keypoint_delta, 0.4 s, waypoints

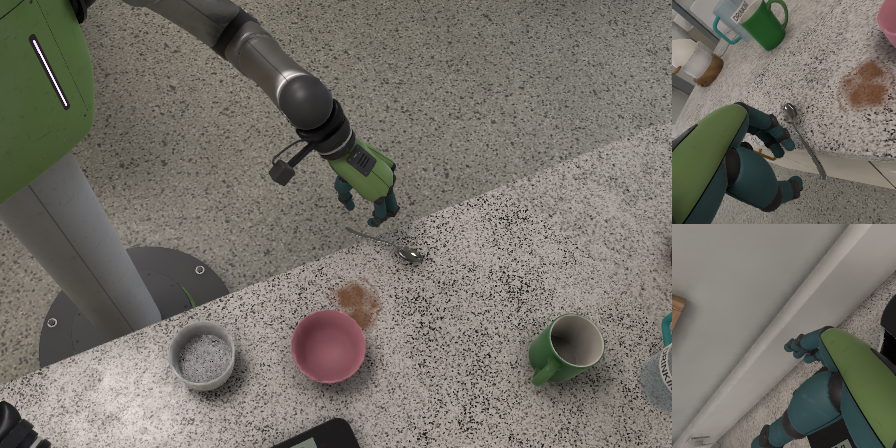R -107 651 12, 99 15 5, -2 42 -91, 96, tips 15 -12 123, 21 106 124, 4 106 125, -13 107 122, -28 104 102. L 98 905 485, 6 100 0, -87 6 48, 29, tips 15 -24 124, 24 -68 125, 6 -67 125, -10 -40 66, -21 -39 59. Camera 954, 5 89 45, 100 -6 0

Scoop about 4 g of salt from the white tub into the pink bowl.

R500500500 L524504519442487460462506497t500499500i500499500m500499500r500500501l500500500
